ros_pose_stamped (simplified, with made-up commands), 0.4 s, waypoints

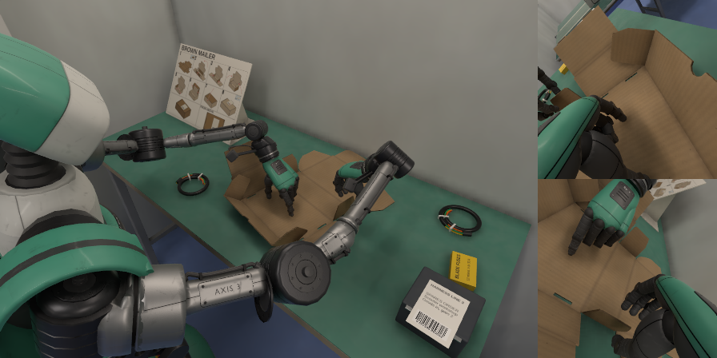R 671 -113 70, 11 2 -99, 5 100 3, 36, tips 15 22 124, 21 72 125, 4 73 125, -13 73 122, -28 75 109. L 542 27 17, 0 2 -100, -10 100 2, 55, tips 15 1 125, 15 -95 125, 7 -44 74, -10 -41 66, -21 -39 60. Base. Camera 150 -533 668, 42 65 -63, 82 -57 -5
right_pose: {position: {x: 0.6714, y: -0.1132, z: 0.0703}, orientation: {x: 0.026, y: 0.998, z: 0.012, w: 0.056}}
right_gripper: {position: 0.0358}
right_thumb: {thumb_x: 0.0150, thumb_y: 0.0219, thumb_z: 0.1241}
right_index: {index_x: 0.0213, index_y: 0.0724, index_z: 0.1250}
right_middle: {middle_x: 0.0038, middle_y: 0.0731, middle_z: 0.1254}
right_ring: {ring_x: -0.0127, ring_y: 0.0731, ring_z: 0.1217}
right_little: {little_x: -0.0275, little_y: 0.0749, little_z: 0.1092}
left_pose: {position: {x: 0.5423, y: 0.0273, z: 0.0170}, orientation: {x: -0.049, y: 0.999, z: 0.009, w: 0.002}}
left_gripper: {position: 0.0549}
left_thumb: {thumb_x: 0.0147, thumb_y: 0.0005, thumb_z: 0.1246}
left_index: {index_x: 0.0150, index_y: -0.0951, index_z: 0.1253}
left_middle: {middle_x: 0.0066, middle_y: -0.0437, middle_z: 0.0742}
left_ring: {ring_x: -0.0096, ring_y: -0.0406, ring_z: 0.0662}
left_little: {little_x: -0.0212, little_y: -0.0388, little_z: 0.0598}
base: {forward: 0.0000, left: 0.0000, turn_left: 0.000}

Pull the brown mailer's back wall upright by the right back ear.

right_pose: {position: {x: 0.6729, y: -0.1135, z: 0.0594}, orientation: {x: 0.026, y: 0.998, z: 0.013, w: 0.056}}
right_gripper: {position: 0.0361}
right_thumb: {thumb_x: 0.0151, thumb_y: 0.0212, thumb_z: 0.1242}
right_index: {index_x: 0.0215, index_y: 0.0728, index_z: 0.1249}
right_middle: {middle_x: 0.0038, middle_y: 0.0721, middle_z: 0.1251}
right_ring: {ring_x: -0.0127, ring_y: 0.0729, ring_z: 0.1218}
right_little: {little_x: -0.0275, little_y: 0.0746, little_z: 0.1093}
left_pose: {position: {x: 0.5414, y: 0.0308, z: 0.0055}, orientation: {x: -0.049, y: 0.998, z: 0.028, w: -0.003}}
left_gripper: {position: 0.0401}
left_thumb: {thumb_x: 0.0147, thumb_y: 0.0007, thumb_z: 0.1246}
left_index: {index_x: 0.0170, index_y: -0.0841, index_z: 0.1262}
left_middle: {middle_x: 0.0066, middle_y: -0.0437, middle_z: 0.0744}
left_ring: {ring_x: -0.0096, ring_y: -0.0406, ring_z: 0.0664}
left_little: {little_x: -0.0213, little_y: -0.0388, little_z: 0.0602}
base: {forward: 0.0000, left: -0.0001, turn_left: 0.000}
